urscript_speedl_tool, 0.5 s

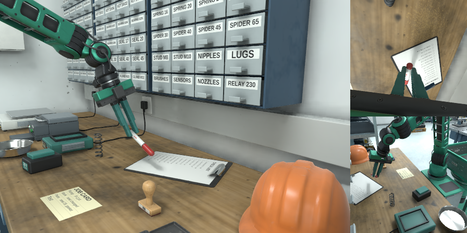R -146 221 911, 37 93 2, 76 -32 57, 15. Camera 347, 0 18 98, 100 0 0

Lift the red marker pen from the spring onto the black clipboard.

speedl(in_tool([-0.048, 0.031, 0.113, 0.06, -0.37, -0.62]), a=5)
rq_move(255)
